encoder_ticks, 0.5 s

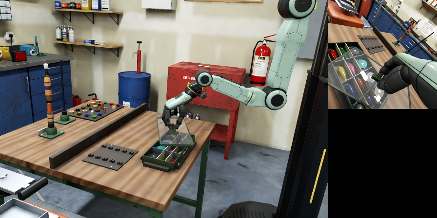R joints -11 -2 112 1 -73 -3, 542 114 95, 0 -1 -100, 97 24 -1, 9, tips 19 45 149, 31 73 150, 8 73 149, -13 51 67. Torso joints 703. Base. Camera 396 1270 562, 16 -93 -32, -98 -19 5
1921,2021,3318,2060,1221,2015,9,19,45,149,31,73,150,8,73,149,-13,51,67,703,0,0,2048

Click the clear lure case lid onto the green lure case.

1705,2069,3264,1787,1147,2474,0,21,61,143,29,64,148,8,67,147,-13,51,68,703,0,0,2048
